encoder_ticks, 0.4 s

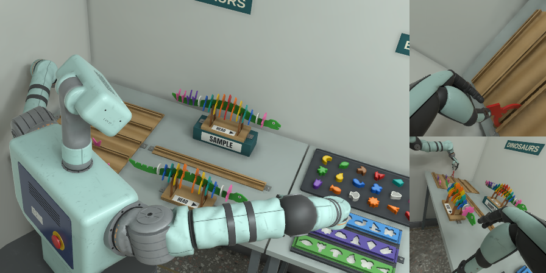R joints 95 58 -129 70 -149 -69 -69, 499 -235 172, -32 32 -89, 41 89 17, 81, tips 13 -10 103, 18 89 104, 3 90 105. L joints 12 41 48 73 60 -88 5, 374 691 104, 0 0 -100, -91 -42 0, 5, tips 13 -27 104, 13 -52 106, 6 -37 62. Torso joints 311. Base. Camera -416 -812 1354, 54 53 -65, 74 -67 7
3124,2708,578,2844,354,1262,1260,81,13,-10,103,18,89,104,3,90,105,2185,2512,2591,2875,2732,1041,2102,5,13,-27,104,13,-52,106,6,-37,62,311,0,0,2048

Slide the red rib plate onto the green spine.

3124,2708,578,2844,354,1262,1260,81,13,-10,103,18,89,104,3,90,105,2180,2502,2586,2853,2719,1080,2074,0,13,-30,104,14,-48,104,6,-37,62,311,0,0,2048
